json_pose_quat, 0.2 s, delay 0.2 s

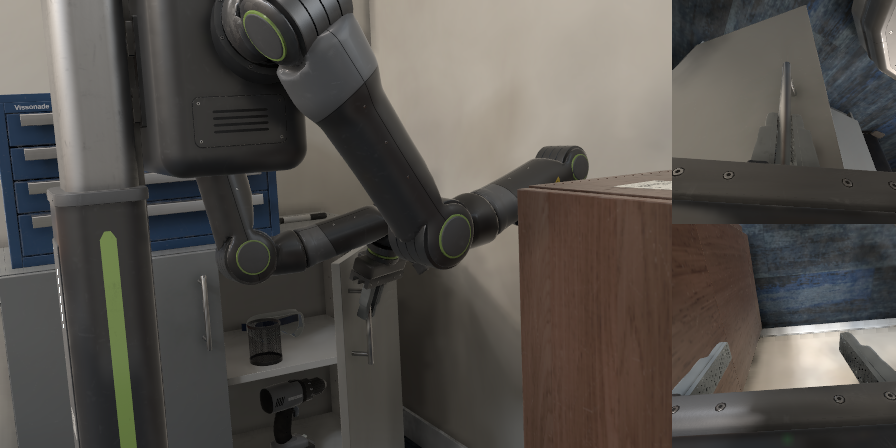R 579 -109 687, 2 0 -100, 0 100 0, 110. L 404 257 614, -15 34 -93, -91 -41 0, 12. Camera -227 -1019 989, 41 90 -14, 91 -42 -6
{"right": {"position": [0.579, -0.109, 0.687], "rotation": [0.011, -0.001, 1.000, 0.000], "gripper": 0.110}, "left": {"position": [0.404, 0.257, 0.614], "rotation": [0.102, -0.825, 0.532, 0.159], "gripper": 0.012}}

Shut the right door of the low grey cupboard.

{"left": {"position": [0.332, 0.329, 0.614], "rotation": [0.114, -0.782, 0.594, 0.151], "gripper": 0.000}}
